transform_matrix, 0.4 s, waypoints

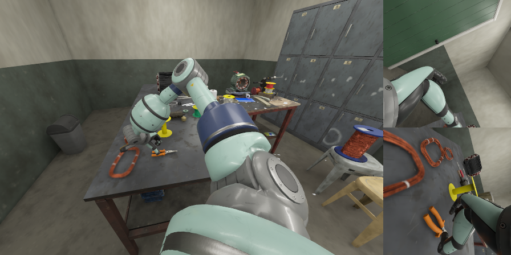R 480 -495 37, -41 -32 -85, 60 -80 1, 31, tips 16 15 107, 16 78 108, 6 43 74, -10 40 66. L 469 66 294, 37 -91 17, -93 -36 10, 96, tips 15 12 123, 21 -106 124, 4 -106 125, -13 -107 122. Camera 87 -81 500, 38 -77 -51, -90 -44 1
right matrix: 0.684 0.601 -0.414 0.480 0.510 -0.799 -0.317 -0.495 -0.521 0.006 -0.854 0.037; gripper: 0.031; thumb: 0.016 0.015 0.107; index: 0.016 0.078 0.108; middle: 0.006 0.043 0.074; ring: -0.010 0.040 0.066
left matrix: 0.033 -0.928 0.372 0.469 0.197 -0.359 -0.912 0.066 0.980 0.104 0.171 0.294; gripper: 0.096; thumb: 0.015 0.012 0.123; index: 0.021 -0.106 0.124; middle: 0.004 -0.106 0.125; ring: -0.013 -0.107 0.122

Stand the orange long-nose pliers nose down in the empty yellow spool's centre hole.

right matrix: 0.663 0.597 -0.451 0.481 0.492 -0.802 -0.338 -0.496 -0.564 0.002 -0.826 -0.003; middle: 0.006 0.044 0.074
left matrix: 0.033 -0.928 0.372 0.470 0.198 -0.359 -0.912 0.066 0.980 0.103 0.172 0.294
